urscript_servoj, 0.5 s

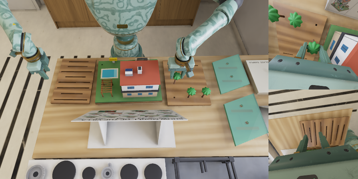R joints 91 65 -102 103 -121 90 96, 439 -361 172, 0 0 -100, -99 -11 0, 38. L joints 73 54 -88 105 -134 94 24, 436 276 127, 1 0 -100, 1 -100 0, 41. Torso joints 410. Base. Camera 938 72 878, -49 -1 -87, 1 100 -2
servoj([1.5864, 1.1329, -1.7890, 1.7908, -2.1130, 1.5624, 1.6726]) # right
rq_move(168) # right
servoj([1.2817, 0.9494, -1.5370, 1.8285, -2.3456, 1.6443, 0.4164]) # left
rq_move(161) # left
set_torso([0.410])
set_base([0.000, 0.000, 0.0000])

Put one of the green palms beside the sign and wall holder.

servoj([1.5863, 1.1325, -1.7891, 1.7894, -2.1130, 1.5621, 1.6718]) # right
servoj([1.2208, 1.1132, -1.5562, 2.3053, -2.4812, 1.7227, 0.6969]) # left
rq_move(171) # left
set_base([0.000, 0.000, 0.0002])
